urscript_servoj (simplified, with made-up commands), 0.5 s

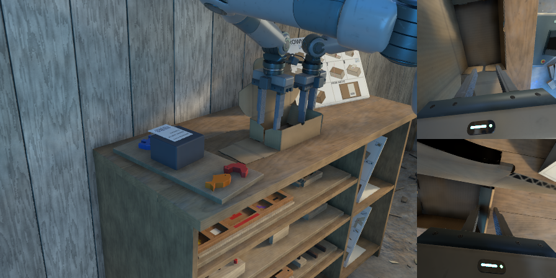R joints 75 28 -92 91 76 -81 55, 625 -131 46, 0 0 -100, 16 -99 0, 39. L joints 98 20 -122 98 94 -60 -5, 588 82 82, 0 0 -100, -99 -16 0, 56. Torso joints 753. Base. Camera -346 960 583, 75 -52 -41, -56 -83 3
right: servoj([1.3095, 0.4945, -1.6086, 1.5905, 1.3298, -1.4180, 0.9574])
right: rq_move(177)
left: servoj([1.7054, 0.3431, -2.1253, 1.7147, 1.6344, -1.0537, -0.0947])
left: rq_move(144)
set_torso([0.753])
set_base([0.000, 0.000, 0.0000])

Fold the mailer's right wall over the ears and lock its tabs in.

right: servoj([1.3959, 0.4340, -1.7249, 1.6636, 1.2213, -1.4654, 0.6199])
right: rq_move(125)
left: servoj([1.6888, 0.3392, -2.1329, 1.7065, 1.6208, -1.0399, -0.0891])
left: rq_move(142)
set_base([0.000, 0.000, -0.0003])
